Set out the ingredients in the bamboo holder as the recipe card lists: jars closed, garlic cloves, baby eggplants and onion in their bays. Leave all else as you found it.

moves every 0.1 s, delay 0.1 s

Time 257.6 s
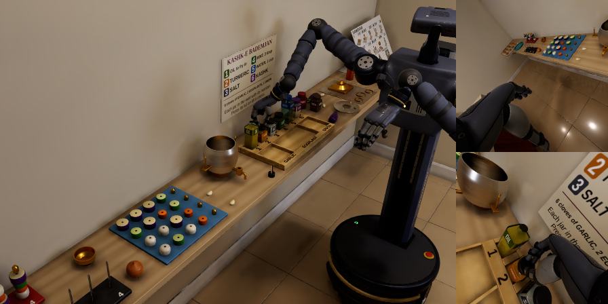C533 R543772738500600497400500507012t515533625i523560625m507560625r490540566l478539559e605681795 L623708598500600500586500550096t515512623i521394624m504394625r487393622l472396602e705704582

R498502500500500500500
R499502500500500499500m500501501
Rt500499500
hold
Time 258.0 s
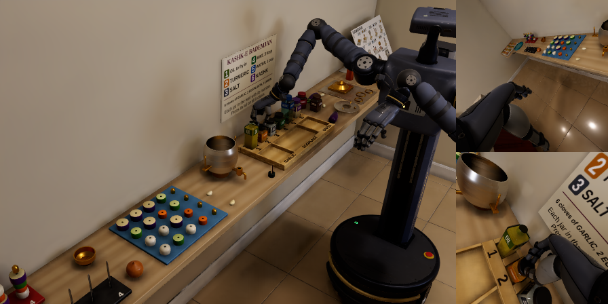C533 R543772738501600496400501507013t514533625i524561626m507560625r490540566l478539559e605681795 L622708598500600500586500550096t515512623i521394624m504394625r487393622l472396602e705704582

hold
Ri500499500m499500500
R501502501t501500500
R502495501
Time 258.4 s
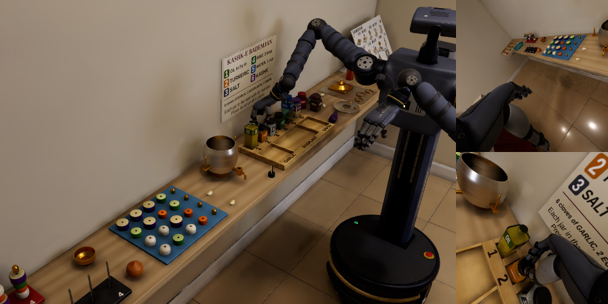C533 R543772738500600497400501507012t515533624i524561626m506561625r490540566l478539559e605681795 L622708598500600500586500550096t515512623i521394624m504394625r487393622l472396602e705704582

R502486500t501498500i500502500m500503501
R501479496t500489500i500511500m500511500
R502478490501501500500t500487500i500513500m500513500
R503481478501502499500
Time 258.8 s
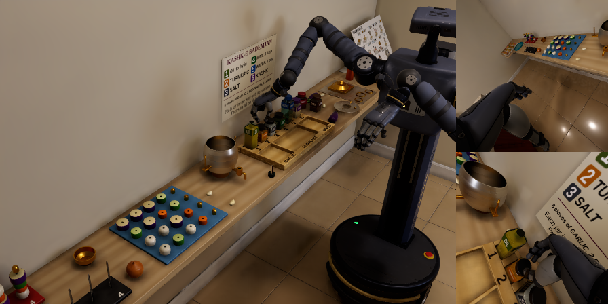C533 R543765737500600497400501507024t515527625i524566626m506567626r490540566l478539559e608678796 L622708598500600500586500550096t515512623i521394624m504394625r487393622l472396602e705704582

R504485465502502499500
R505490457502502500500
R506494453502503500500
R506503454502503500500
